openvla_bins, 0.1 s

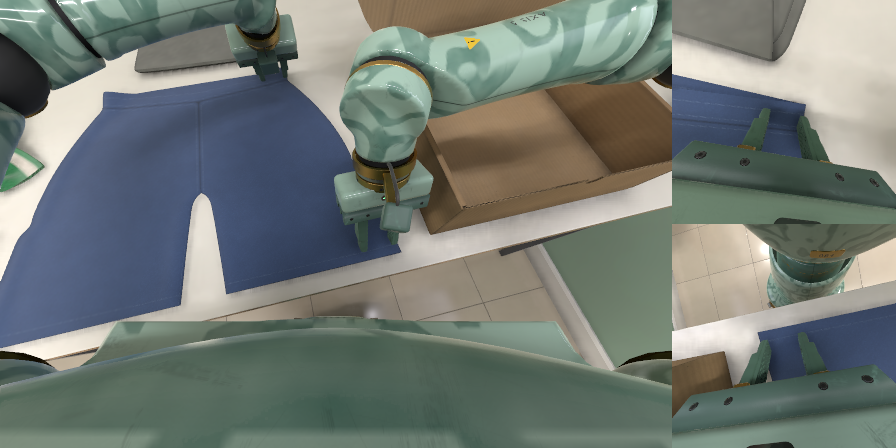R 66 24 355, 9 68 73, -97 22 -9, 39. L -139 -334 493, -11 -11 99, 97 -22 9, 39. Base. Head 0 69. Camera 362, 0 -36 -93

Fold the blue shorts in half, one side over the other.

128 128 129 128 128 128 91 128 128 129 128 128 128 91 128 128 128 128 128
